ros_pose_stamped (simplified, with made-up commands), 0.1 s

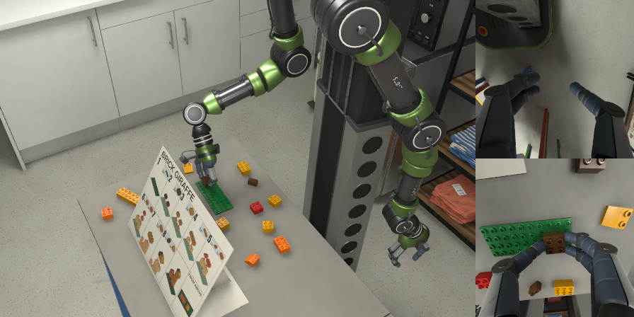R 291 -149 839, 1 -3 -100, 16 -99 3, 25, tips 0 -21 144, 12 21 146, -12 21 146. L -239 262 684, -2 0 -100, -99 13 2, 46, tips 0 32 145, 12 -31 147, -12 -31 147. Base. Camera 551 972 1985, -23 -70 -68, -95 33 -2
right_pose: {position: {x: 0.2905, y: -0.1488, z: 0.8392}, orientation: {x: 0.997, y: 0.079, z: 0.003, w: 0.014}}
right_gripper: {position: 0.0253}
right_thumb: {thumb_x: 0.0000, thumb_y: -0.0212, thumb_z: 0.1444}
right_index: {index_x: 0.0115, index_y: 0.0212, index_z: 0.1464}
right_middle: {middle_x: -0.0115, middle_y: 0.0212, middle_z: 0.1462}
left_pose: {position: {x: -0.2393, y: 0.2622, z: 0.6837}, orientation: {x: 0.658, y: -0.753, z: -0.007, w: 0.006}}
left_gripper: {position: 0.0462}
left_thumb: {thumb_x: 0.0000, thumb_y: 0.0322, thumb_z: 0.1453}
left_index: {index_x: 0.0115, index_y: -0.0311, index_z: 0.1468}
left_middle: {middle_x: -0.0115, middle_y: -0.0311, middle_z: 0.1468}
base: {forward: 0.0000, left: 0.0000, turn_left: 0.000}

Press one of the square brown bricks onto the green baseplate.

right_pose: {position: {x: 0.2911, y: -0.1486, z: 0.8332}, orientation: {x: 0.997, y: 0.078, z: 0.003, w: 0.014}}
right_gripper: {position: 0.0106}
right_thumb: {thumb_x: 0.0000, thumb_y: 0.0023, thumb_z: 0.1350}
right_index: {index_x: 0.0115, index_y: -0.0008, index_z: 0.1379}
right_middle: {middle_x: -0.0115, middle_y: -0.0003, middle_z: 0.1382}
left_gripper: {position: 0.0459}
left_thumb: {thumb_x: 0.0000, thumb_y: 0.0318, thumb_z: 0.1453}
left_index: {index_x: 0.0115, index_y: -0.0310, index_z: 0.1471}
left_middle: {middle_x: -0.0115, middle_y: -0.0310, middle_z: 0.1471}
base: {forward: 0.0001, left: 0.0000, turn_left: 0.000}
